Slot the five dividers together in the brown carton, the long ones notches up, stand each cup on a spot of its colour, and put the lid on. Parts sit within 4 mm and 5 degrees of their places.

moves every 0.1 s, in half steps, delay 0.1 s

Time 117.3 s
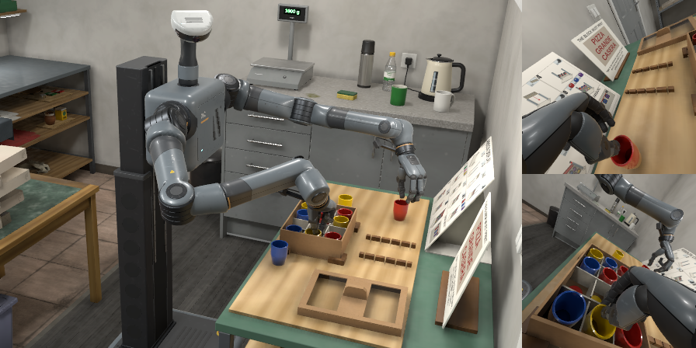C522 R551699646500599511548490587000t517539623i524552624m506551624r487542557e455663601 L627694700497600494455504589024t516474623i525433624m506433624r487459566e544648772

R498502500t502513495i499493497m500495497 L500510500t500495500i500504500m500505500
R498504500t500499500i500499500m500499500 L498520498e500500500
Ri500501500m500501500 L498528498502500500500i500504500m500505500
R500502500t500498500i500501500m500501500 L500528500t500496500i500504500m500505500
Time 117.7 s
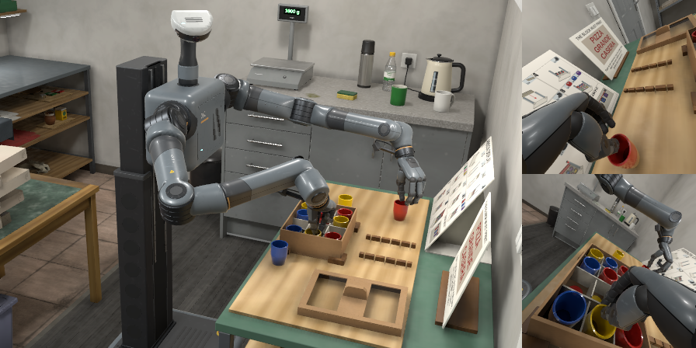C522 R550699646500599511548490587000t517537623i524553625m506552624r487542557e455663601 L627697700497600494455504589016t516469623i525436624m506438625r487459566e544648772

Rt500499500i500502500m500502500 L500524500t500496500i500504500m500505500
R500500500t500498500i500503500m500503500 L500514500i500504500m500505500
R500494500t500491500i501513500m500511500r500499504 L500506500t500496500i500505500m500505500
R500484500t500489500i501516500m500513500r500499505 Lt500496500i500505500m500505500
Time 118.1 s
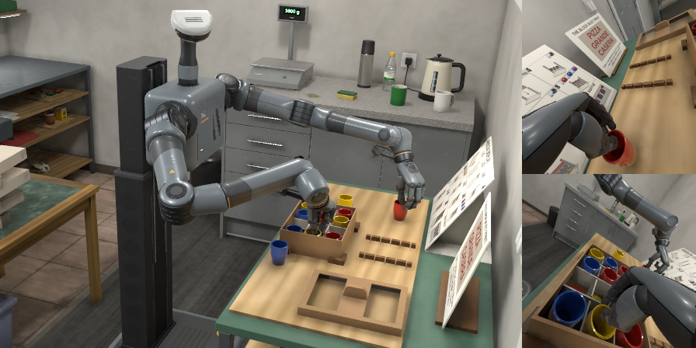C522 R550699646499599511548490587006t517534623i524557625m506556624r487542557e455663601 L627701700497600494455504589007t516465623i525441625m506443625r487459566e544650771

R496468498500496500500t500492500i501511500r500499505 Lt500496500i500505500m500505500
R490460494500492502500i500504500r500499506 L498500500t500496500i500505500m500504500
R472464482498484502500i500499500r500499505 Lt500496500i500505500m500501500
R452472467496478502500 Lt501495498i500502499m500503498
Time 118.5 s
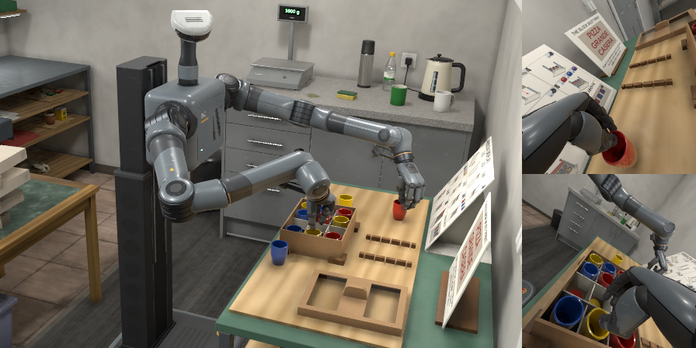C522 R548692644498599511543491590024t517527623i525568625m506567624r487540565e455660599 L627701700497600494455504589000t516462624i524446625m506447625r487459566e544650771

R441484459496474502500r500500502 Lt502487495i500506497m500507496r500500498
R435496457498472502500 Lt503479491i499510495m500511494r500500497
R433502457498472502500 Lt503477490i499511495m500511494
R435504457496472502500 L500496500m500511494r500500497
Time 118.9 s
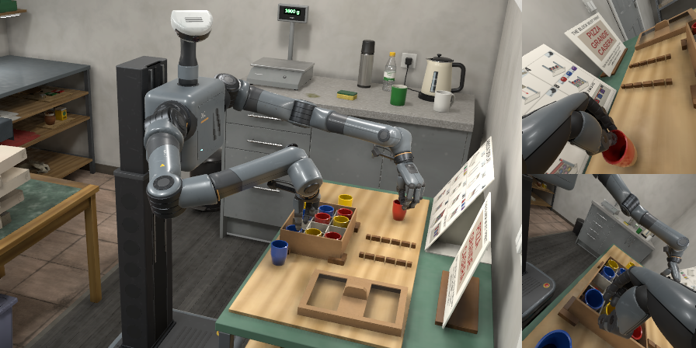C522 R534690635496600508524494597024t516526623i525567625m506567624r487540566e447656597 L627701700497600494455504589000t517460623i524447624m506449624r487459564e544650771

R443508463496474502500 L500484500i499511495r500500497
R452510471498480502500 L498468498
R468512480498486502500 L488446494500498500500r500500497
R482514490498490502500e492492498 L476428490500494500500
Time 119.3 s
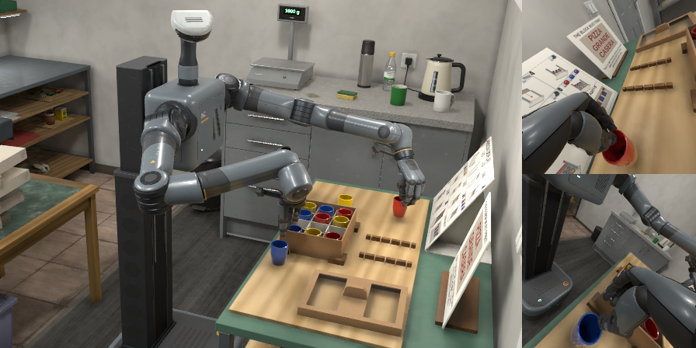C522 R524692628495600505509496599024t516526623i525567625m506567624r487540566e441654595 L626694699497600494455504589000t516460623i524447624m506449624r487459561e544648773

R492510496 L452428477500492500500
L430440465500492500500t504476489i499513494m500512493r500499497
L413458457500494502500t504475488
L407472455498494502500
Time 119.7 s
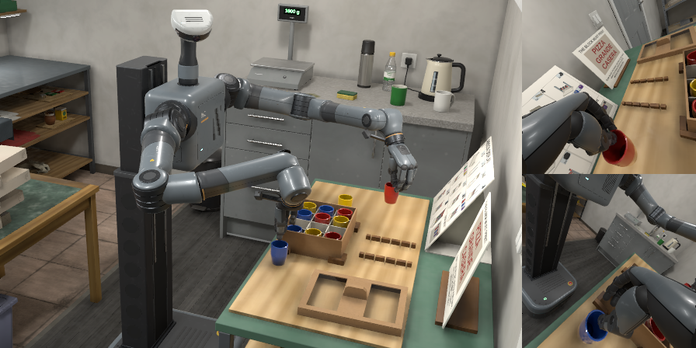C522 R523693628494600504507496600024t516526623i525567625m506567624r487540566e441653595 L612682692497600494450504586000t516460623i524447624m506449624r487459557e544646783

L403486453498492500500r500499499
L403494451500492500500
L403496451500492502500e498504506
L401498451500492502500
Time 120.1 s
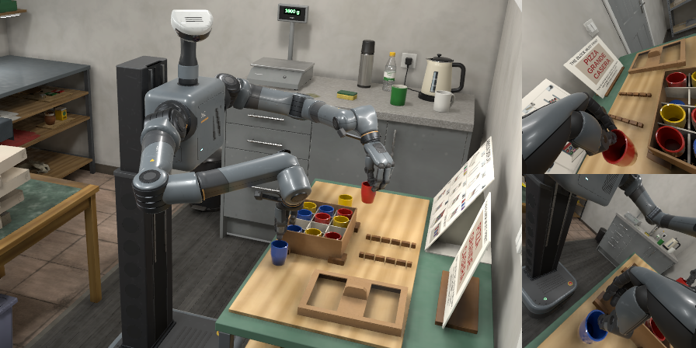C522 R523693628494600504507496600024t516526623i525567625m506567624r487540566e441653595 L591679682498600493445504583000t517459623i524447624m506449624r486458557e542648787

L403500451500494500500
L403500451500494500500
L403500453500492502500
L403500451500492502500
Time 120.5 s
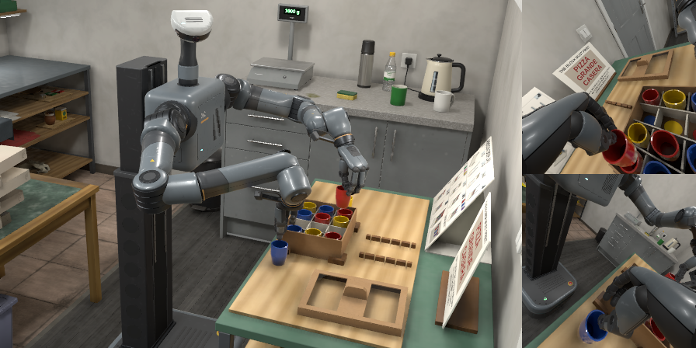C522 R523693628494600504507496600024t516526623i525567625m506567624r487540566e441653595 L570680672498600493440504580000t517459623i524447624m506449624r486458556e542650783

L403500451500492500500
L403500451500492500500
L407506455500494500500
L419514461500494500500
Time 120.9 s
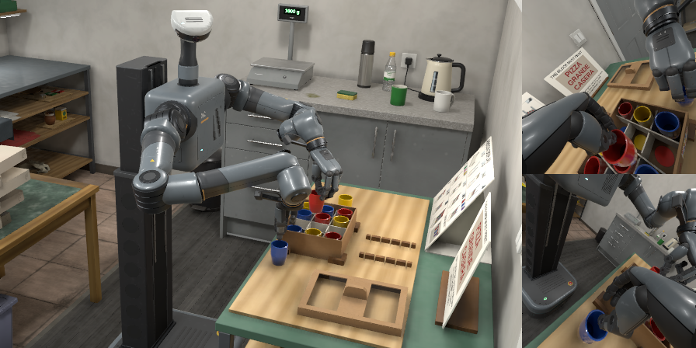C522 R523693628494600504507496600024t516526623i525567625m506567624r487540566e441653595 L549680661498600493436504576000t517459623i524447624m506449624r486458556e543654773

L444524473
L472528486500498500500
L490520496
Le500500500
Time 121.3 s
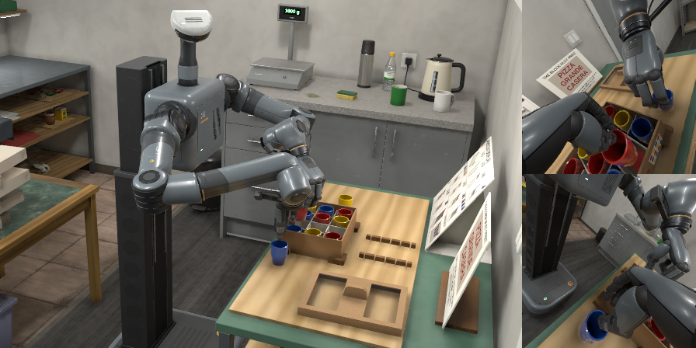C522 R523693628494600504507496600024t516526623i525567625m506567624r487540566e441653595 L542685657499600493434505575000t517459623i524447624m506449624r486458556e542657768

hold
hold
L500510502496506498500
L500524502492514496500
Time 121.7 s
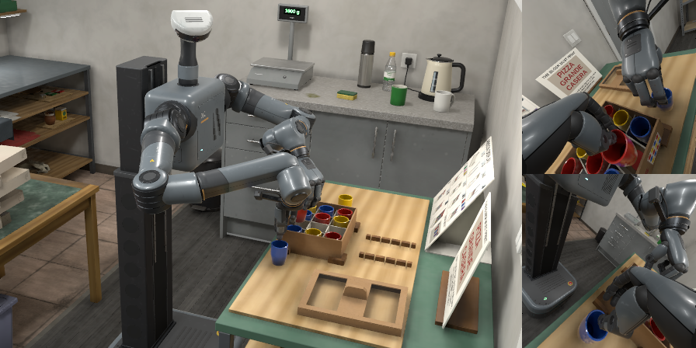C522 R523693628494600504507496600024t516526623i525567625m506567624r487540566e441653595 L541686657499600492435506576000t517459623i524447624m506449624r486458556e542657769

L500540502494516496500
L500548502494512498500
L500548500496508498500
L500538500e494512508
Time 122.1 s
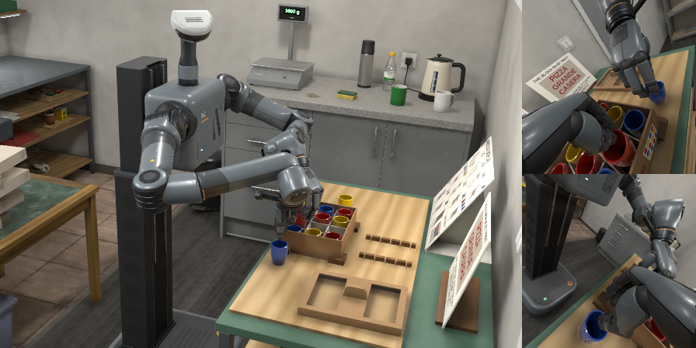C522 R523693628494600504507496600024t516526623i525567625m506567624r487540566e441653595 L542695657501599488443510581000t517459623i524447624m506449624r486458556e539662773

L498526500500500500500
L500518502
hold
hold
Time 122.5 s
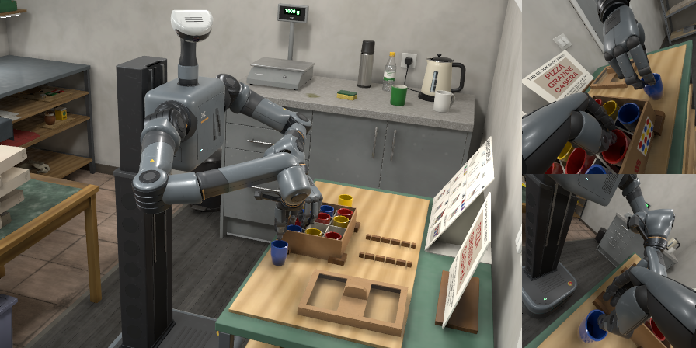C522 R523693628494600504507496600024t516526623i525567625m506567624r487540566e441653595 L541700657501599488443511581000t517459623i524447624m506449624r486458556e539663774

L500500500
hold
R500502500t500502500i500498500m500498500 Lt502481492i499511495m500509495
R500508502t500504500i500496500m500496500 L500502500t501494498i500504499m500503499
R500518502i500495500 Lt500501500i500499500m500499500
R500526500500500498500t500503500i500495500m500496500 Lt500501500
